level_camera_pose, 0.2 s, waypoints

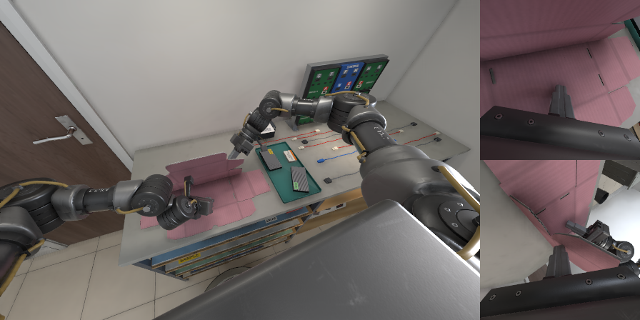R -49 493 412, -59 63 -50, 28 -42 -86, 0. L -129 587 297, 22 79 57, 97 -10 -23, 0. Base. Camera 605, 0 76 66, 100 0 0
R488623353441563450528458414000 L468647324522579557597490477000 B500500500

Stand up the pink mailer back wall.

R487633351436563456529467410000 L468650324522580556597490477000
